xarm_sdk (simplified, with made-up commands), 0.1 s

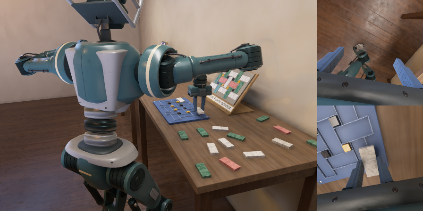R 416 -228 50, 0 -1 -100, 65 -76 0, 29. L 293 411 152, 0 0 -100, 86 -50 0, 110. Base. Camera -614 -585 485, 81 47 -36, 49 -87 -3
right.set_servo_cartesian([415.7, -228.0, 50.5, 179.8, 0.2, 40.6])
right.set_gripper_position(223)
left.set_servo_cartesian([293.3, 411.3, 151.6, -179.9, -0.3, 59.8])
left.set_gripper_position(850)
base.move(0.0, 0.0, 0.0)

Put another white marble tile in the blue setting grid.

right.set_servo_cartesian([415.5, -209.3, 47.5, 179.8, 0.2, 44.6])
right.set_gripper_position(6)
left.set_servo_cartesian([293.0, 411.4, 151.4, -179.9, -0.2, 59.8])
base.move(-0.1, 0.1, 0.0)
